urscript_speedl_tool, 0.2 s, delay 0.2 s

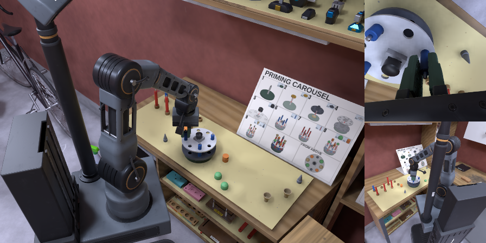R 0 800 899, -1 100 0, -100 -1 3, 12. Base. Camera 922, -1 64 77, 100 2 0

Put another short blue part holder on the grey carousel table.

speedl(in_tool([0.000, 0.000, 0.021, 0.00, 0.00, 0.00]), a=5)
rq_move(254)
set_base([0.000, 0.000, 0.00])
